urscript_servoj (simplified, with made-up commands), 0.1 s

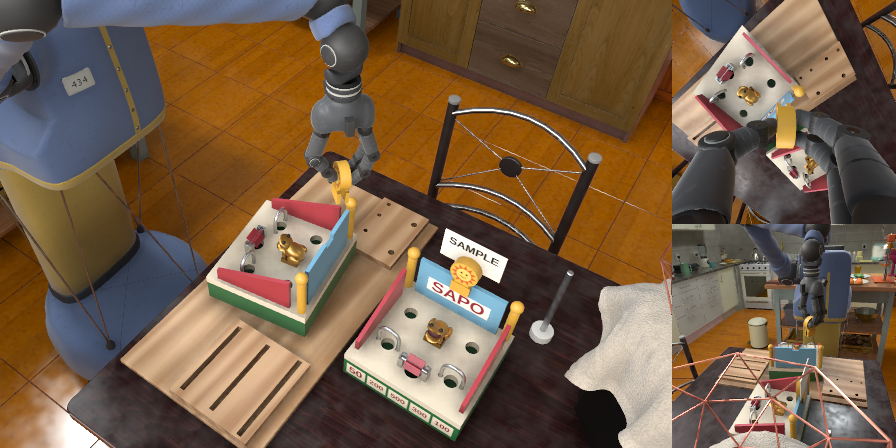R joints 132 13 -119 92 -70 39 118, 781 17 307, 2 0 -100, 67 74 2, 14, tips 0 -18 176, 15 19 178, -15 19 178. Torso joints 566. Base. Camera 1229 -756 1139, -34 58 -74, 84 54 3
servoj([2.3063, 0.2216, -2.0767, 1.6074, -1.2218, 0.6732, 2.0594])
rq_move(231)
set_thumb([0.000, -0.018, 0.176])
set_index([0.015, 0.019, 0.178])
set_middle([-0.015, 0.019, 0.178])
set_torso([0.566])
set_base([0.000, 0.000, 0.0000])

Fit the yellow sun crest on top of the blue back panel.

servoj([2.2996, 0.2528, -2.0807, 1.6153, -1.2271, 0.6585, 2.1936])
rq_move(254)
set_thumb([0.000, 0.005, 0.165])
set_index([0.015, 0.001, 0.171])
set_middle([-0.015, 0.001, 0.170])
